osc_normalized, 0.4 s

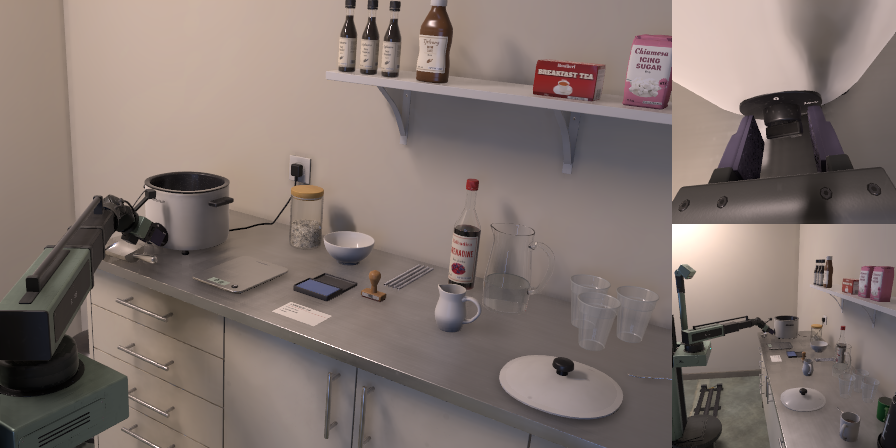R 711 437 51, 80 0 -61, 3 -100 3, 45. Base. Camera -626 -1085 737, 79 53 -30, 57 -82 5

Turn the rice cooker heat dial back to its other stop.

[-0.005, 0.001, 0.005, 0.853, 0.230, 0.059, 0.04, 0.000, 0.000, 0.000]
